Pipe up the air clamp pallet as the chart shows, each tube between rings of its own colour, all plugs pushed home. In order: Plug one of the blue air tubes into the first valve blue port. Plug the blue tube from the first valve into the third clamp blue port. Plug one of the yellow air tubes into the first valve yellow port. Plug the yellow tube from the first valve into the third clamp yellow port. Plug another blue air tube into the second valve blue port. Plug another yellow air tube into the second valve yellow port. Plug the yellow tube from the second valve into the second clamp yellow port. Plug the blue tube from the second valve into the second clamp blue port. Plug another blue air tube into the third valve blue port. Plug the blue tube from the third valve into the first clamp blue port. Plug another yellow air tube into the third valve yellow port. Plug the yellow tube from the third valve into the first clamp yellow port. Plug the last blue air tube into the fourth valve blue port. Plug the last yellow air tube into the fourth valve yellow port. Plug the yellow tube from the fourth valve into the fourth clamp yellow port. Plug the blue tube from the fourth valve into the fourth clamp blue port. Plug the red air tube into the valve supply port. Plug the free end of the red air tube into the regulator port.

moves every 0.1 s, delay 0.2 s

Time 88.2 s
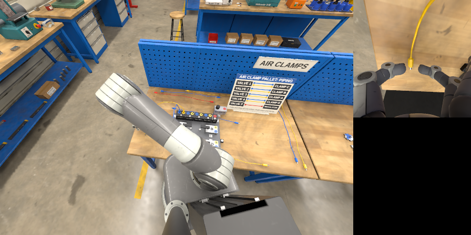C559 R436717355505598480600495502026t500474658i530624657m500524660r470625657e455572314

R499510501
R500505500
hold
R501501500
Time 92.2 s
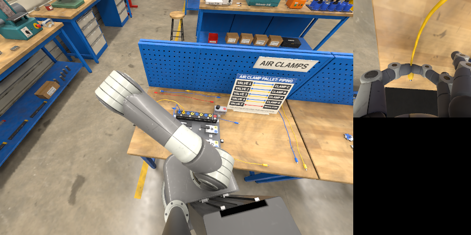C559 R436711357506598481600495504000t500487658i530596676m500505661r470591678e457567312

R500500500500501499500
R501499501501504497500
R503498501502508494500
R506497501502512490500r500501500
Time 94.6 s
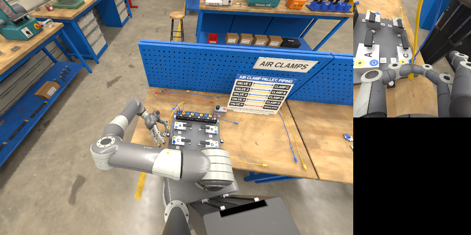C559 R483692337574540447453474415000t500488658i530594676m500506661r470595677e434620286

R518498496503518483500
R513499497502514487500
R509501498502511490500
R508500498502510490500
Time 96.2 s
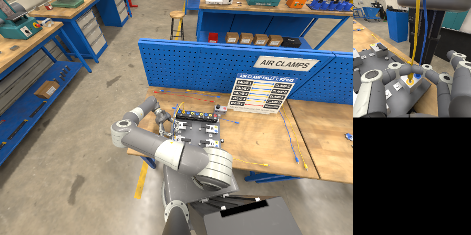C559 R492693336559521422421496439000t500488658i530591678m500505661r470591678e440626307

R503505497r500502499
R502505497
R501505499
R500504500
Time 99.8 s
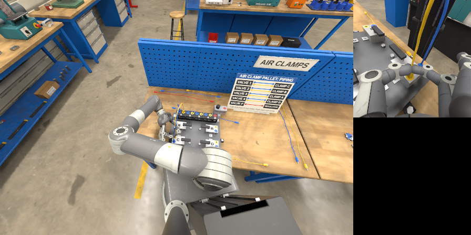C559 R494699335553538424423484438002t500485657i530615665m500510658r470615664e438629301

R499498502t500494500m500507501r500505496
R496498506t500499500m500501501r500504497
R490499514m500498500
R483497523
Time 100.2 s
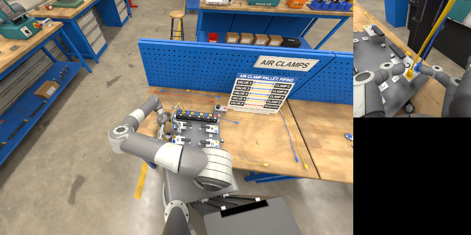C559 R492698336553537424423484438029t500473658i530624657m500525660r470624658e438628302

R477491530500498502500t500501500
R475475530502494509500
R476459526504490517500
R481448520505487522500
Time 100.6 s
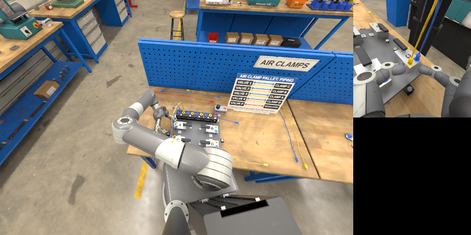C559 R483693348554541427427480435027t500474658i530624657m500524660r470625657e441620310

R485445516505485524500
R488444515503485525500
R492444517501486525500
R499444521500487523500
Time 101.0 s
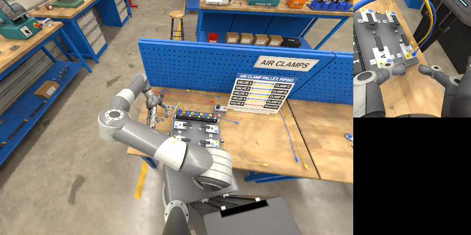C559 R476669357549564441453463420027t500474658i530624657m500524660r470625657e441595303

R507446524498489520500
R516449526496490517500
R527454527496491515500
R538461525497491515500
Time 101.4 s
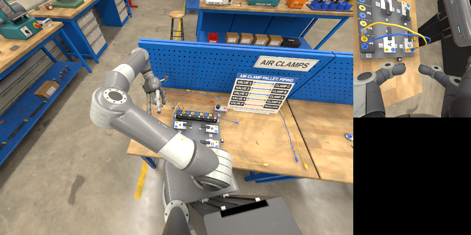C559 R478645367536577447483450415027t500474658i530624657m500524660r470625657e453570307

R547470521497491516500
R555481515497490516500
R560491511497489515500
R561500505496489515500
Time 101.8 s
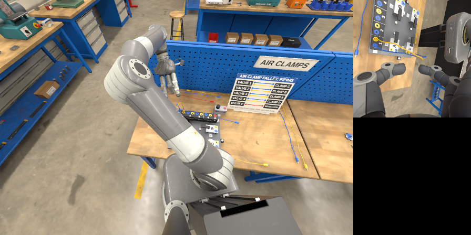C559 R497632376524582448509445417027t500474658i530624657m500524660r470625657e470555316

R560507501496489515500
R560513497496489513500
R559517494496490512500
R557519492496491511500
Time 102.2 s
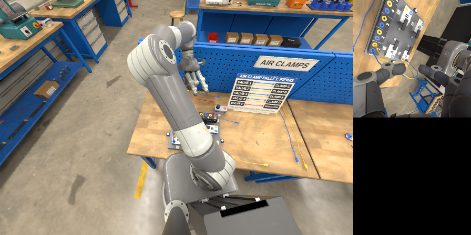C559 R524634377514583445536444425027t500474658i530624657m500524660r470625657e485550325

R557520491496491510500
R557521489496492510500
R556521487496493510500
R556522486497493509500
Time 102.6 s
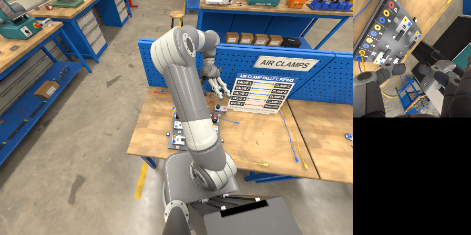C559 R550643373507580441555447435027t500474658i530624657m500524660r470625657e498551335

R555523485497493509500
R554523484498493509500
R554523483499494508500
R553524482501494508500
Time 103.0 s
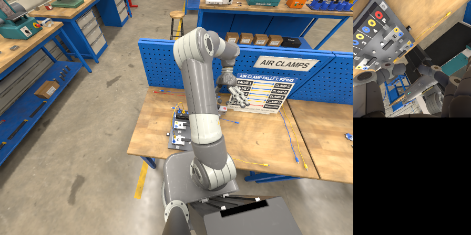C559 R574653366501577437569454445027t500474658i530624657m500524660r470625657e513556345

R553524481502494508500
R553524480502493507500
R552524480503493506500
R551523480504493506500
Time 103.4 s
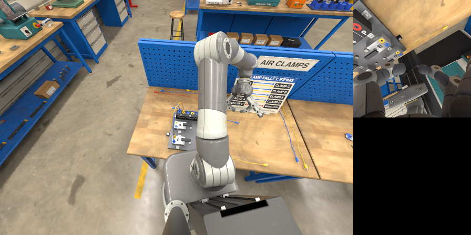C559 R598664358497578437580464451027t500474658i530624657m500524660r470625657e531562351

R552523479505493506500
R552524477506494505500
R551523477506494504500
R551522475507493504500
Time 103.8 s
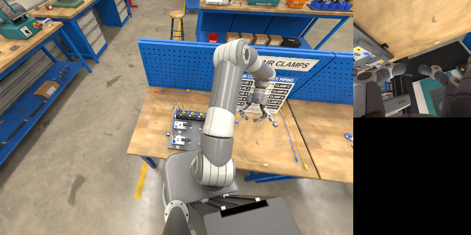C559 R621675349494581441587476458027t500474658i530624657m500524660r470625657e549567352

R550522475507493504500
R550523474507494504500
R550523474508494503500
R550522473509494502500
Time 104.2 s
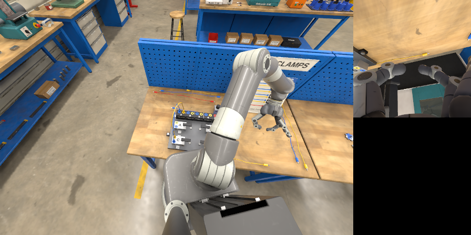C559 R643685337493585448593487465027t500474658i530624657m500524660r470625657e569573348

R550521472509494501500
R550522472509494501500
R550522472509493500500
R550521472509493499500
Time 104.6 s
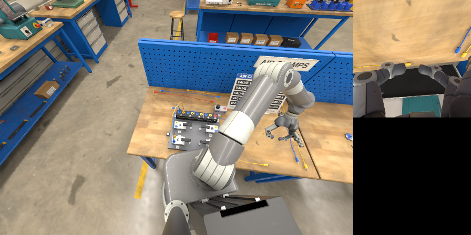C559 R666696325493591459596495473027t500474658i530624657m500524660r470625657e589580339

R550519471509494498500
R549519471509494498500
R547518472509494497500
R541516475507495496500
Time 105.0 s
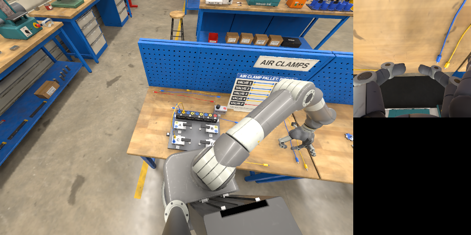C559 R688705312496595470598498482027t500474658i530624657m500524660r470625657e605589325

R533513480506496497500
R525509487505497497500
R518506491503498497500
R508503497
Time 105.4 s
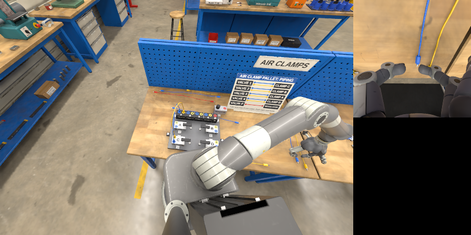C559 R703711303501598478599496488027t500474658i530624657m500524660r470625657e615597312

R502500500501499499500
hold
hold
hold
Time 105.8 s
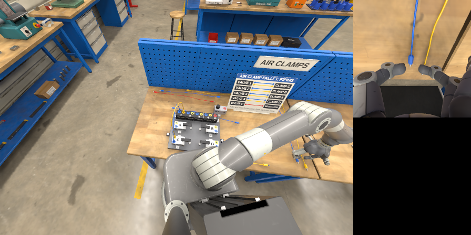C559 R705712302503598480599495490027t500474658i530624657m500524660r470625657e616598311

hold
R499500500
hold
R499500500
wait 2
R500501501
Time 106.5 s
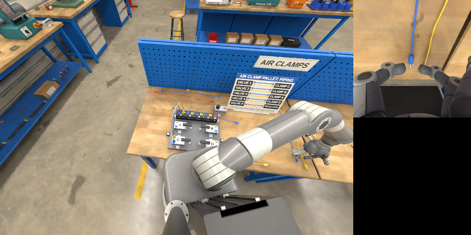C559 R705712302503598480599495489027t500474658i530624657m500524660r470625657e616598311

R500506503500501500500
R501511506500502500500
R502516509500502500500
R502518510500502500500
R501515506
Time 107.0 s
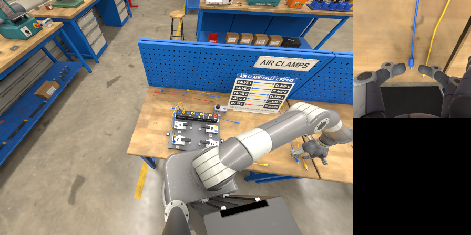C559 R705715304503598480599495488027t500474658i530624657m500524660r470625657e617603311

R500510502
R500505500
hold
hold
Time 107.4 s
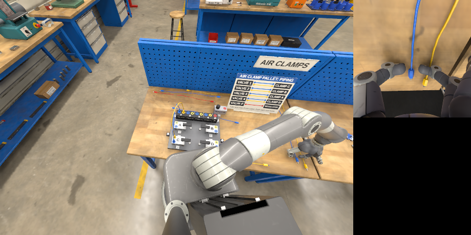C559 R706721306502598479599495486026t500474657i530624657m500524660r470625657e617607311

R500501500t500503501m500496500
Rt500504501m500495500
Rm500495500
Rt500503500m500495500
